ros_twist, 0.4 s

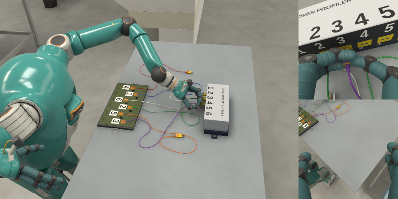R 186 -404 268, 63 43 -64, 54 -84 -3, 126, tips 0 -75 146, 12 74 147, -12 74 147. L 687 106 45, 78 -15 -61, -36 -90 -25, 0, tips 0 11 131, 12 3 126, -12 -15 133. Base. Camera 508 -937 923, -4 78 -63, 100 1 -5

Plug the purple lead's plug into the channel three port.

right_twist: {linear: {x: 0.000, y: 0.000, z: 0.000}, angular: {x: 0.00, y: 0.00, z: 0.00}}
right_gripper: {position: 0.126}
right_thumb: {thumb_x: 0.000, thumb_y: 0.000, thumb_z: 0.000}
right_index: {index_x: 0.000, index_y: 0.000, index_z: 0.000}
right_middle: {middle_x: 0.000, middle_y: 0.000, middle_z: 0.000}
left_twist: {linear: {x: 0.007, y: -0.002, z: 0.001}, angular: {x: 0.00, y: 0.00, z: 0.00}}
left_gripper: {position: 0.000}
left_thumb: {thumb_x: 0.000, thumb_y: 0.000, thumb_z: 0.000}
left_index: {index_x: 0.000, index_y: 0.000, index_z: 0.000}
left_middle: {middle_x: 0.000, middle_y: 0.000, middle_z: 0.000}
cmd_vel: {linear: {x: 0.000, y: 0.000}, angular: {z: 0.000}}
